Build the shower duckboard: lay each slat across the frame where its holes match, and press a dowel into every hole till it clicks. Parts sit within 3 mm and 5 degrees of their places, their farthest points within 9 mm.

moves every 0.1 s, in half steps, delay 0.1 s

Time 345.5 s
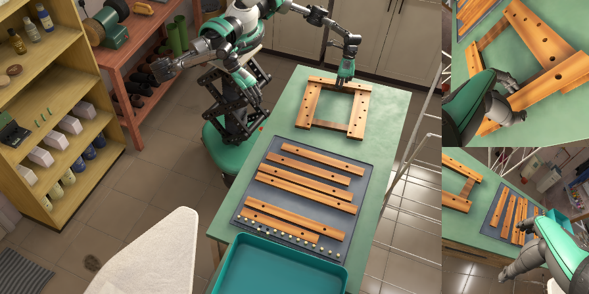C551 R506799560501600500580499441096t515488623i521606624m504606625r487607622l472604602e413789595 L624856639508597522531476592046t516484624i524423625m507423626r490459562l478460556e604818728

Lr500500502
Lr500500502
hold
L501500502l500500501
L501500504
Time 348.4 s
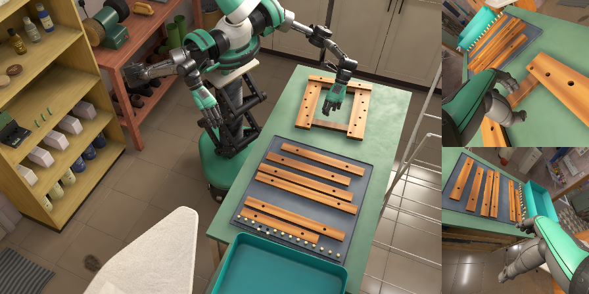C551 R457799528501600500561500421096t515488623i521606624m504606625r487607622l472604602e377789588 L593849573500600501557499582045t515484624i524423625m506423625r490459565l479461560e599819671

B516456446
B513467459
B509480475
B504493490
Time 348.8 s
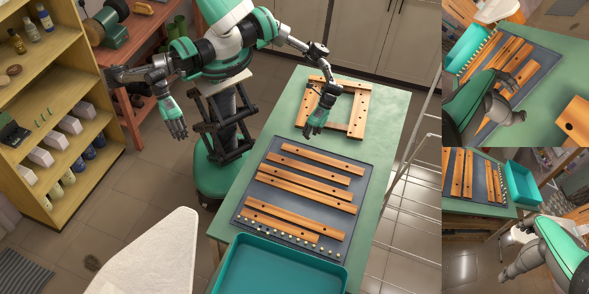C551 R431799519501600500551500414096t515488623i521606624m504606625r487607622l472604602e361789589 L571849546501600501567499574045t515484624i524423625m506423625r490459565l479461560e591819643

hold
hold
hold
hold
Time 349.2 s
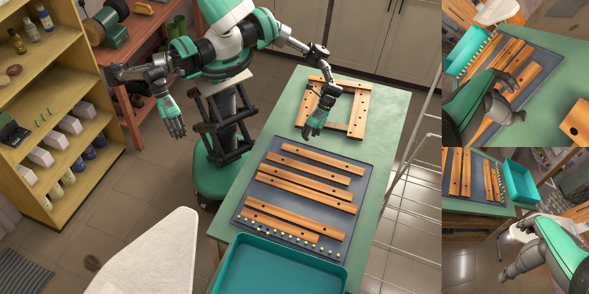C551 R433798521500600499550499414096t515488623i521606624m504606625r487607622l472604602e361789589 L573849547500600500567500574045t515484624i524423625m506423625r490459565l479461560e591819643

hold
hold
hold
hold
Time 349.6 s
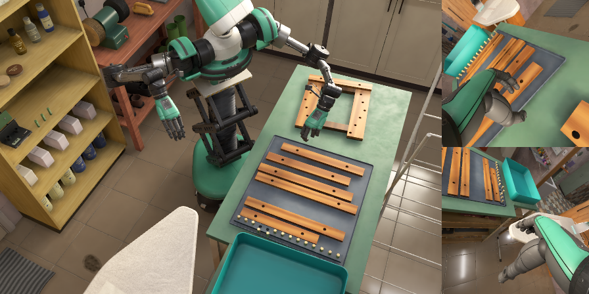C551 R432799520501600500550500414096t515488623i521606624m504606625r487607622l472604602e361789589 L572849546500600500567500574045t515484624i524423625m506423625r490459565l479461560e591819643

hold
L506498482500494500500
L516498463500488500500
L528498437500480500500
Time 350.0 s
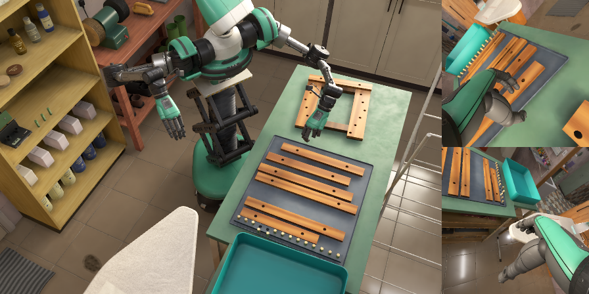C551 R432799520501600500550499414096t515488623i521606624m504606625r487607622l472604602e361789589 L574849543500600500564500577045t515484624i524423625m506423625r490459565l479461560e590819640

L538500421500474500500
L540502414500472500500
L535506421499474498500
L525512445499480498500
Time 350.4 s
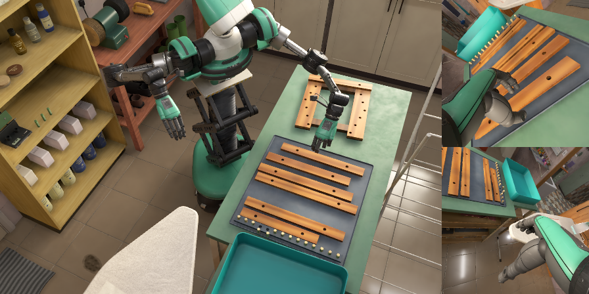C551 R432799520500600500550499414096t515488623i521606624m504606625r487607622l472604602e361789589 L582849526500600501549499587045t515484624i524423625m506423625r490459565l479461560e585815626

L514520473
L507516489497496500500
hold
hold
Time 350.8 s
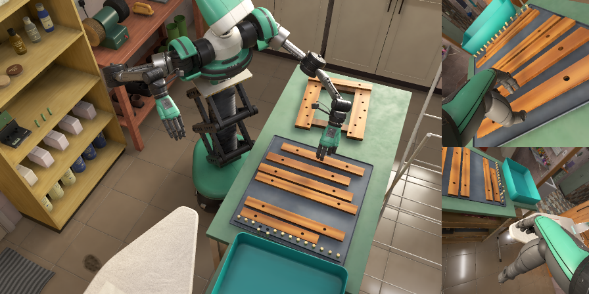C551 R432799520501600500550499414096t515488623i521606624m504606625r487607622l472604602e361789589 L584852522499600500545500590045t515484624i524423625m506423625r490459565l479461560e583815624

hold
L500518500
L501534502
L501542502502498499500
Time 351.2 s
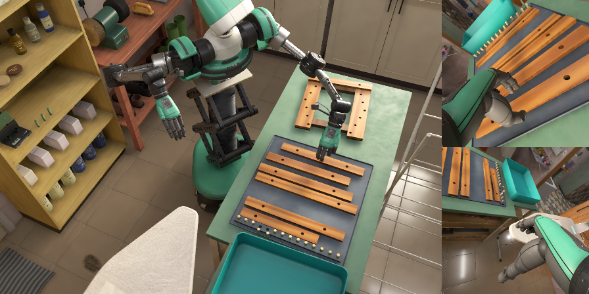C551 R432799520501600500550499414096t515488623i521606624m504606625r487607622l472604602e361789589 L584856522500600500545500590045t515484624i524423625m506423625r490459565l479461560e582817624

L500536500
L500530500
L500522500
L500512500
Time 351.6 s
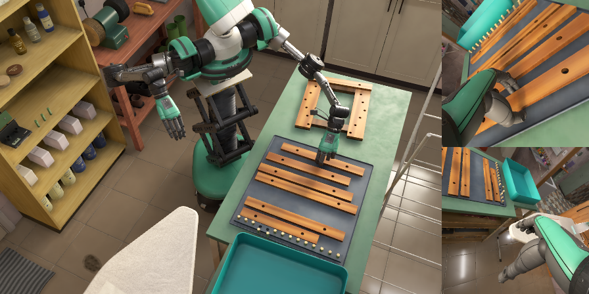C551 R432799520501600500550499414096t515488623i521606624m504606625r487607622l472604602e361789589 L584862522500600501544499590045t515484624i524423625m506423625r490459565l479461560e581819624

hold
Lt500499500
hold
Lt501497500i500502500m500502500
L500500500t500495500i500505500m500505500
L500498500
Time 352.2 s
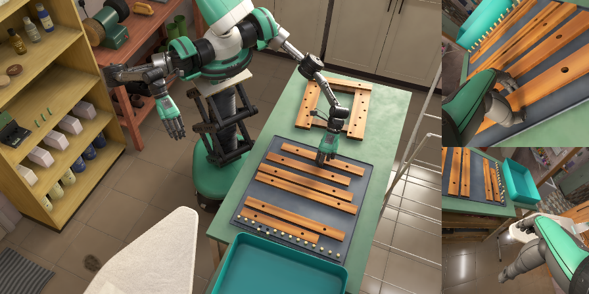C551 R432799520501600500550499414096t515488623i521606624m504606625r487607622l472604602e361789589 L584862522500600501544499590043t515483624i524425625m506425625r490459565l479461560e581819624

Lt500495500i500505500m500505500
L500498500t501500500i500505500m500502500
Lt500496500i500501500
L500496500t501487497i499504499m500505498r500500498l500500498
L500486500t502477495i499508498m500509497r500500497
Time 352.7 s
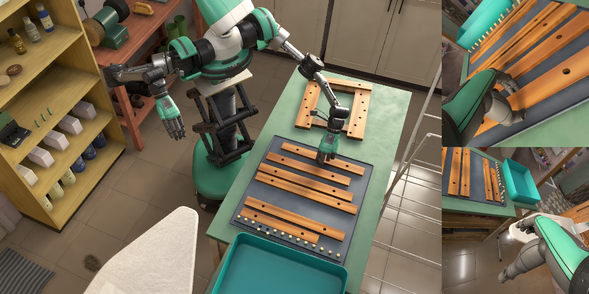C551 R432799520501600500550499414096t515488623i521606624m504606625r487607622l472604602e361789589 L584862522500600501544499590037t515480625i524428625m506428625r490459565l479461559e581819624

L500472500t502477494i499511498m500510497l501500497
L500454500t501477494i499513497m500512496r500500497
L500444503r500500497l501499497
L498446501
